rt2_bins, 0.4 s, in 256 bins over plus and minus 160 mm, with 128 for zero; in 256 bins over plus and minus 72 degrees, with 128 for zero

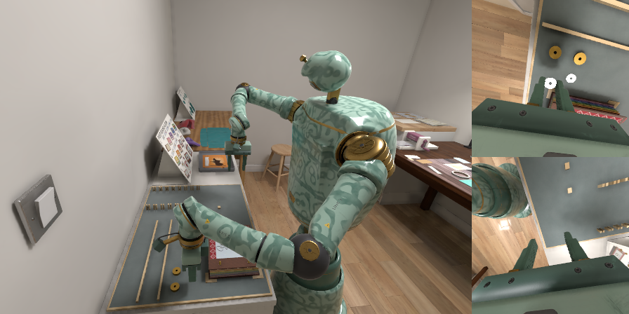R 358 -173 971, 1 0 -100, 100 1 1, 54. L 538 274 864, 0 1 -100, 1 -100 -1, 21. Base. Camera 504 763 1462, -13 -90 -42, -99 13 5

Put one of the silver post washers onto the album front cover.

0 128 128 128 128 128 128 129 80 118 145 128 128 128 255 128 128 128
